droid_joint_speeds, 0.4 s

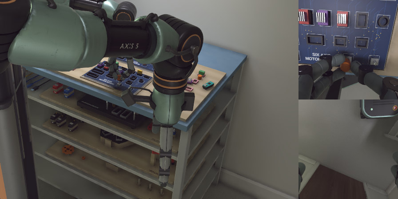R joints -24 88 132 72 -74 -46, 327 -369 1069, 0 0 -100, 0 100 0, 126, tips 0 -75 146, 12 74 147, -12 74 147. L joints -35 13 117 10 -84 157, 214 290 844, -5 3 -100, 87 -49 -5, 6, tips 0 11 145, 12 -13 146, -12 -11 146. Torso joints 877. Base. Camera 266 -969 1584, 4 83 -55, 100 0 6

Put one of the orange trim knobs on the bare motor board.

[-0.02, 0.04, 0.00, 0.01, 0.04, 0.01, 0.00, 0.000, 0.000, 0.000, 0.000, 0.000, 0.000, 0.000, 0.000, 0.000, 0.00, -0.01, -0.01, 0.00, 0.01, 0.00, 1.00, 0.000, -0.006, -0.002, 0.000, 0.004, -0.002, 0.000, 0.006, -0.001, 0.000, 0.000, 0.000, 0.000]
